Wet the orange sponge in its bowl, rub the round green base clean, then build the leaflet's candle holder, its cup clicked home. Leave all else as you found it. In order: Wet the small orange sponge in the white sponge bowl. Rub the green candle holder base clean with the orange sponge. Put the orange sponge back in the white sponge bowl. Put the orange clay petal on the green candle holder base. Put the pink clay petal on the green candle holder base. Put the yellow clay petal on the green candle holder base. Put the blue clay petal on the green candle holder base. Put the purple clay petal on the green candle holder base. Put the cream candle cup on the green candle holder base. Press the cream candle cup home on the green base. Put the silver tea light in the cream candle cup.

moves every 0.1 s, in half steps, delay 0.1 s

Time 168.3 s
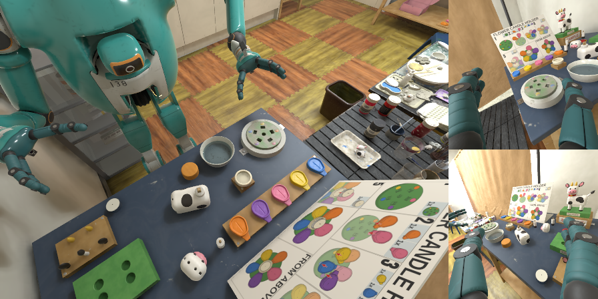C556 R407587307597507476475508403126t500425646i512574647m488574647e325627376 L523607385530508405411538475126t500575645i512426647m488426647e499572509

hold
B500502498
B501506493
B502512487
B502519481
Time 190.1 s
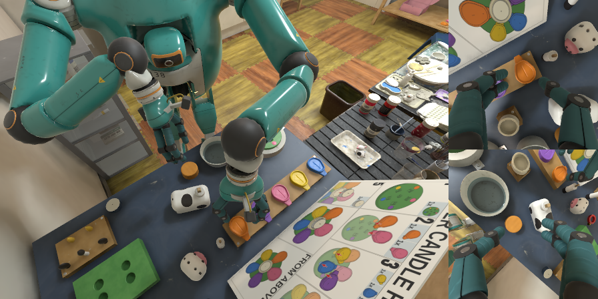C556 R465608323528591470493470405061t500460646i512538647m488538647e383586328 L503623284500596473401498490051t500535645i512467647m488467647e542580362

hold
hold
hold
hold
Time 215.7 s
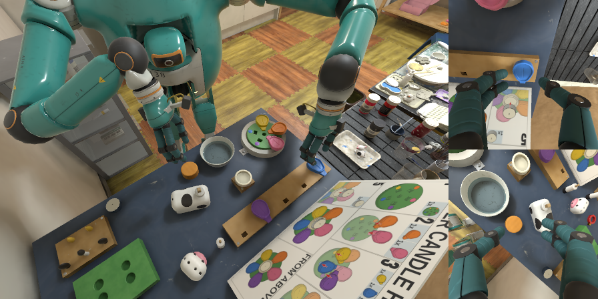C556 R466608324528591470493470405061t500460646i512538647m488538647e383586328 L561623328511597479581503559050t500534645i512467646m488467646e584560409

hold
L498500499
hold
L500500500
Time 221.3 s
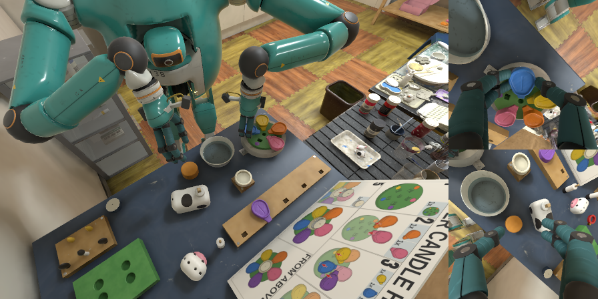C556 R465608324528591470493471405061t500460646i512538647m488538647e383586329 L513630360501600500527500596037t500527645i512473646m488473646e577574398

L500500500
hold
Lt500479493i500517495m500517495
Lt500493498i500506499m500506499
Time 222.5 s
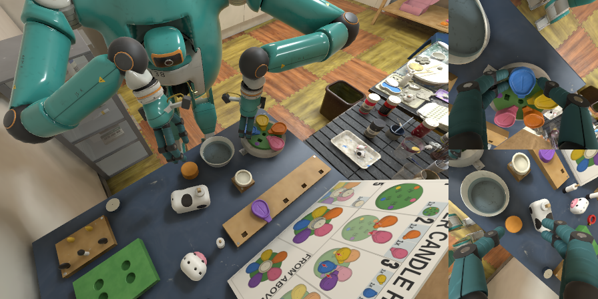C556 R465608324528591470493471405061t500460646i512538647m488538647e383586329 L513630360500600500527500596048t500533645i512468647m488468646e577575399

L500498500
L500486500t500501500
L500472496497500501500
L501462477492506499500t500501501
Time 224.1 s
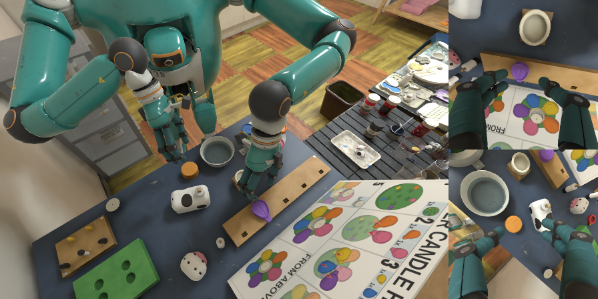C556 R465608323528591470493470405061t500460646i512538647m488538647e383586329 L517620300503596473578515561050t500534646i512467647m488467646e563568375

L502516479501506498500
L502506490
L500502496500500500500
hold
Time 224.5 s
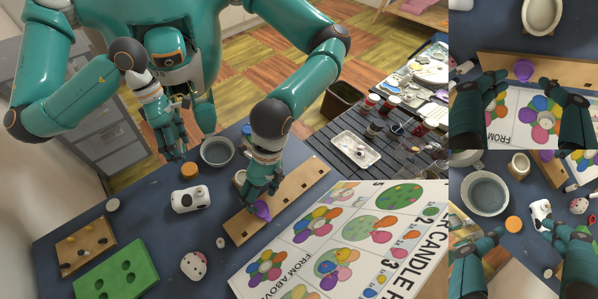C556 R466608324528591470493470405061t500460646i512538647m488538647e383586329 L518623295503596474581513558050t500534646i512467647m488467646e559570371

hold
hold
L502510494516502502500
L503518488532504502500
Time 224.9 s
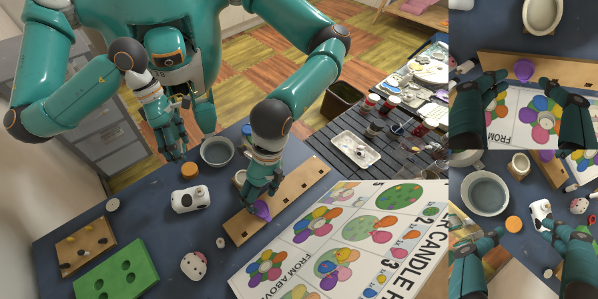C556 R466608324528591470493470405061t500460646i512538647m488538647e383586329 L518623295502597475581513558050t500534646i512467647m488467646e559570371

L499522487535504503500
L499524491531502504500
L501526496519500501500
L501526498
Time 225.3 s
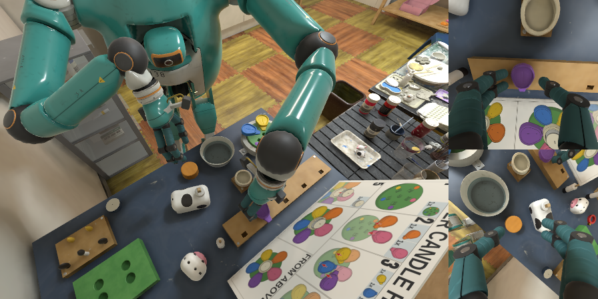C556 R465608323528591470493471405061t500460646i512538647m488538647e383586329 L518629293500600500582501558050t500534646i512467647m488467646e548569362

L500522500
L500518500
hold
hold
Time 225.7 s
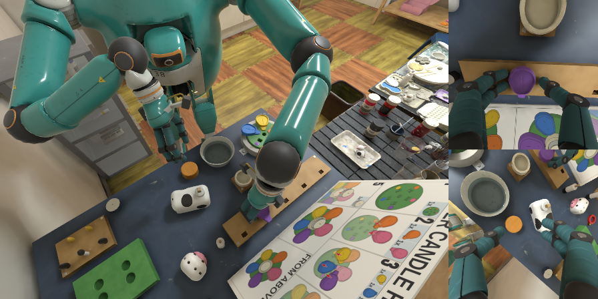C556 R466608324528591470493470405061t500460646i512538647m488538647e383586329 L518632293500600500582500558050t500535646i512467646m488467646e547571362

hold
Lt500491500i500508500m500508500
Lt500488500i500512500m500512500
Lt500487500i500512500
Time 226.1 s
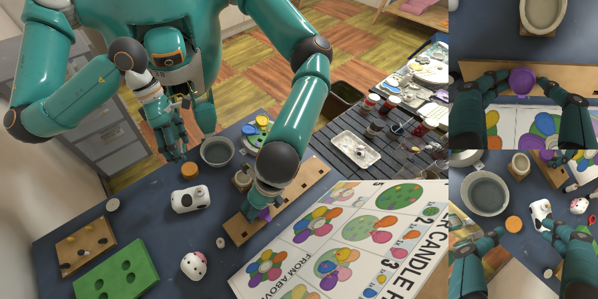C556 R466608324528591470493470405061t500460646i512538647m488538647e383586329 L518632293500600500582500558041t500530646i512472647m488472646e547571362

Lt500495498i500503499m500503499
Lt500483494i500511497m500510497
Lt500473488i500519493m500518493
L500494500t500472488i500521493m500521493
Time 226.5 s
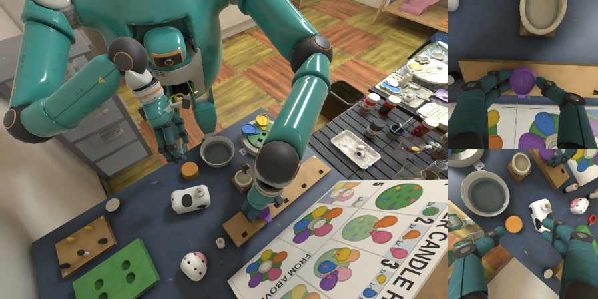C556 R465608324528591470493471405061t500460646i512538647m488538647e383586329 L518632293500600500582500558038t500528645i512473647m488473646e547571362

L500480500t500471488i500524492m500523492
L499460502500496500500
L501442509500486500500m500524492e519470501
L502430522500468500500e529466509
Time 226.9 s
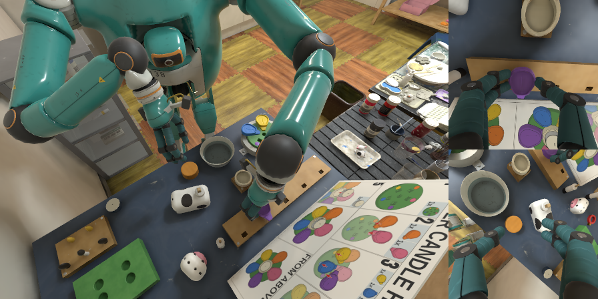C556 R465608323528591470493471405061t500460646i512538647m488538647e383586328 L518624294500600500579500562037t500527645i512473647m488473646e549567362

L501422539500448500500
L500436554500432500500
L501472567502422501500
L502496574502416501500
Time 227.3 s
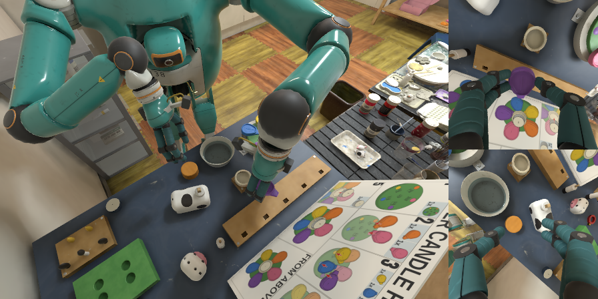C556 R465608324529591470493471405061t500460646i512538647m488538647e383586328 L518612305500600499542501591036t500527645i512473647m488473646e558564368

L503504579502412501500
L502512581502410501500
L502524581502412501500e539518548
L502532581502412501500
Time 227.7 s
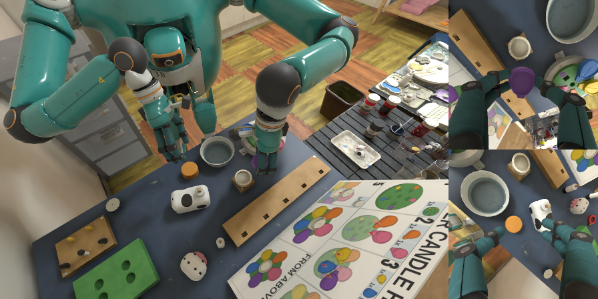C556 R466608324529591470493471405061t500460646i512538647m488538647e383586328 L518614321500600499485501599036t500527645i512473647m488473646e565568376

L500534584502412501500
L501530578502420501500
L502526565502434501500
L500520548500452500500
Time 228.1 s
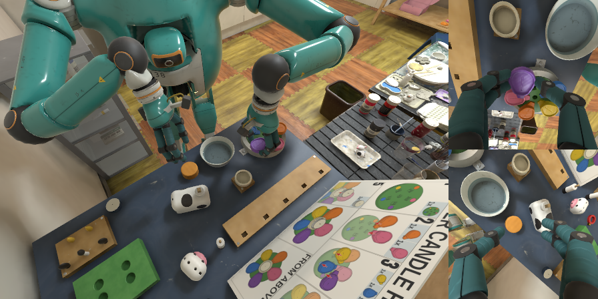C556 R466608324529591470493470405061t500460646i512538647m488538647e383586328 L519621338500600499431500572036t500527645i512473647m488473646e572572388

L501512530500472500500
L500506515502488501500
L500502506503496499500
hold
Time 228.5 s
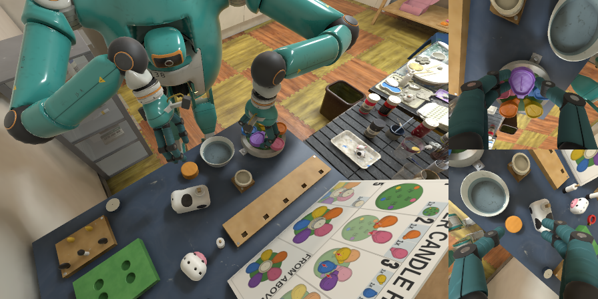C556 R466608324528591470493471405061t500460646i512538647m488538647e383586328 L519623344500600500418500558036t500527645i512473647m488473646e574574393

hold
hold
hold
L501506498500494500500
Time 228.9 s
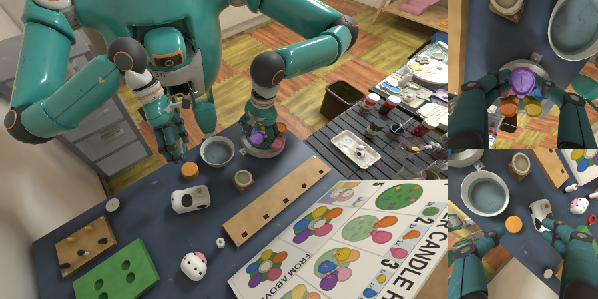C556 R465608324528591470493471405061t500460646i512538647m488538647e383586328 L519623344501600500418500558036t500527645i512473647m488473646e574574393

L500512496500490500500
L499516497
L500516500
L502516501
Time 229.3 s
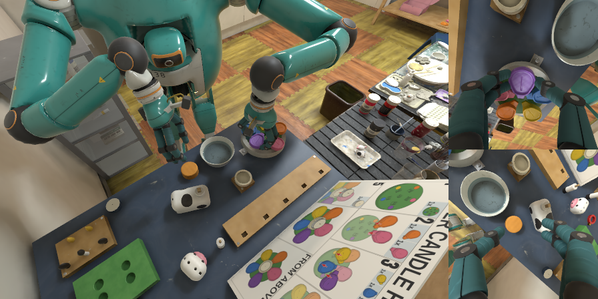C556 R465608324528591470493471405061t500460646i512538647m488538647e383586328 L518626343501600500416500554036t500527645i512473647m488473646e574576393

L500516500
L500514500
L500512500t500473489i500524491
hold
